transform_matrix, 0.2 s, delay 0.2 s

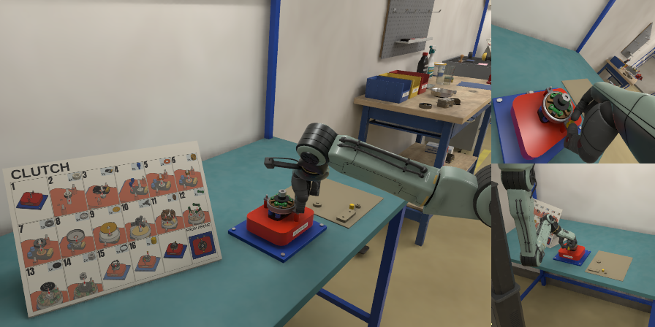R 489 159 98, 3 -2 -100, 81 -59 3, 1, tips 22 41 129, 25 67 131, 8 54 76, -13 52 68. Base. Camera -202 694 587, 81 -44 -39, -46 -89 3
matrix: 0.592 0.805 0.030 0.489 0.806 -0.592 -0.015 0.159 0.006 0.033 -0.999 0.098; gripper: 0.001; thumb: 0.022 0.041 0.129; index: 0.025 0.067 0.131; middle: 0.008 0.054 0.076; ring: -0.013 0.052 0.068
base: 0.000 0.000 0.000

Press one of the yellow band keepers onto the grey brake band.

matrix: 0.592 0.805 0.024 0.489 0.806 -0.592 -0.018 0.159 0.000 0.030 -1.000 0.088; gripper: 0.000; thumb: 0.023 0.050 0.125; index: 0.026 0.058 0.126
